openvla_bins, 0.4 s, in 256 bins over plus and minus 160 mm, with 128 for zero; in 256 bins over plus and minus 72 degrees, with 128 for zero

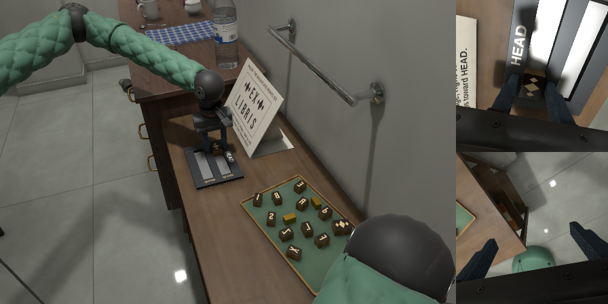R 162 259 444, 7 77 63, 0 64 -77, 110. L -38 -20 1100, 7 77 63, -96 23 -18, 42. Camera 711, -7 -77 -64

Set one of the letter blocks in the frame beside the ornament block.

128 128 128 128 128 128 255 128 122 121 128 127 127 99
